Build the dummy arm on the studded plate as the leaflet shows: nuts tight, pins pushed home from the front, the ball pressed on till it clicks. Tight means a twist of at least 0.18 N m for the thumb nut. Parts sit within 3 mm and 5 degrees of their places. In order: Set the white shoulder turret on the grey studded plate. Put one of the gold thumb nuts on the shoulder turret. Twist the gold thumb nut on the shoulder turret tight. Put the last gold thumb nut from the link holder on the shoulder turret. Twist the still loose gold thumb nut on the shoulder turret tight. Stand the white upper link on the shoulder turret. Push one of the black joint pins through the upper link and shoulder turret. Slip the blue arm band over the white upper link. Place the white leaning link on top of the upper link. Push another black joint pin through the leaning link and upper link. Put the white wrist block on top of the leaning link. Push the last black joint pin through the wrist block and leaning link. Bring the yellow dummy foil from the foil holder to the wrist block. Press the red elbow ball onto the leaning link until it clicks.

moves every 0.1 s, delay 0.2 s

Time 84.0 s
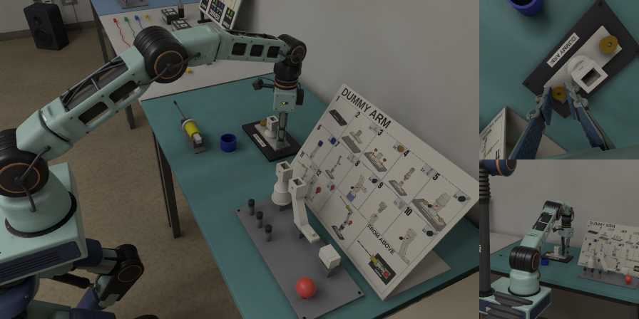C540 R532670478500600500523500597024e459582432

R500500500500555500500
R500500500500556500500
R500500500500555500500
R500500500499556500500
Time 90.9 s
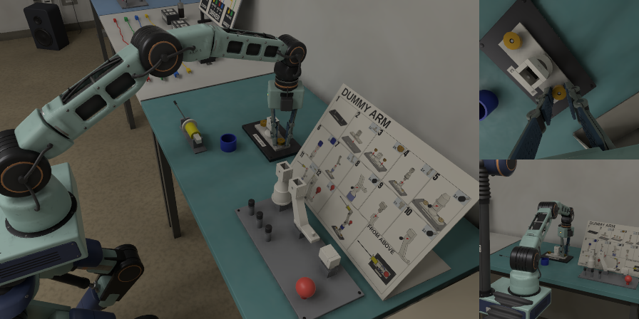C540 R532671479500600500599500489024e456583438

R500500500500509500505
R500500500500468500500
R500500499500448500500
R500500499500444500500
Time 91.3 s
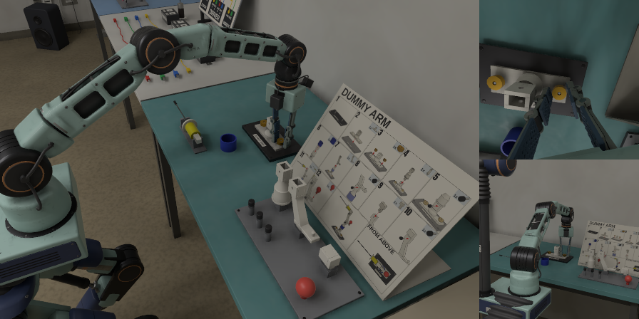C540 R532671479500600500579500438034e455583440

R500500500500444500500
R500500500500445500500e505498490
R500500500500445500500
R500500500500445500500
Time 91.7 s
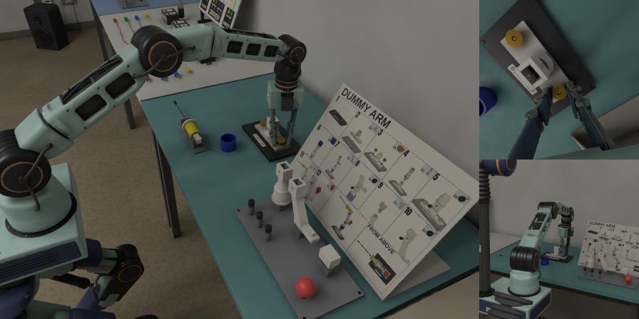C540 R532671479500600500599500514030e457583437

R500500500500444500500
R500500499500444500500
R500500500500445500500
R500500500500445500500
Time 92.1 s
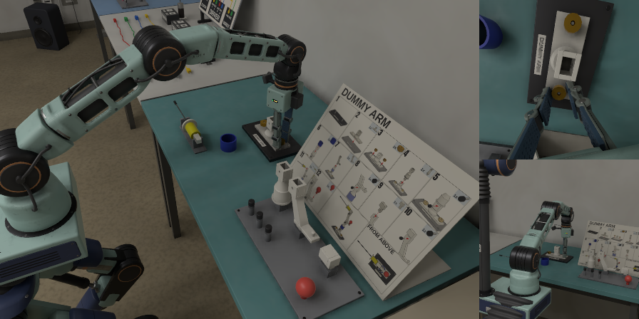C540 R532671479500600500557500582030e459583434

R500500500500445500500
R500500500500445500500
R500500500500445500500
R500500500500445500500
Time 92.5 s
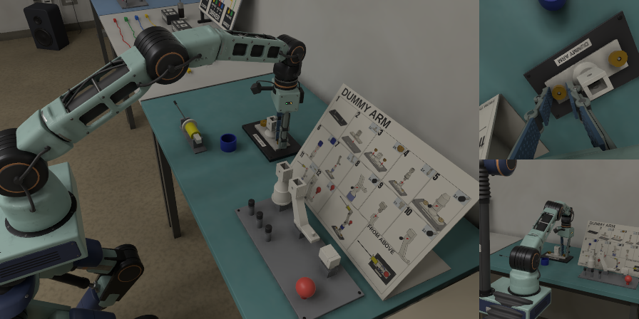C540 R532670478500600500477500597030e460582431

R500500500500444500500
R500500500500444500500
R501500500499445500500
R500500500499445500500e507507492
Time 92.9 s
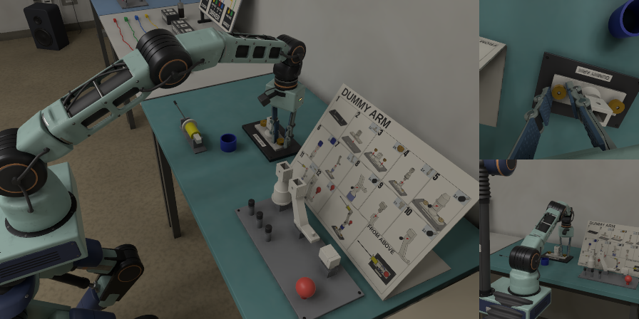C540 R532670479500600500413500549030e462583428

R500500500500444500500
R500500499500445500500
R500500500500445500500
R500500501500444500500
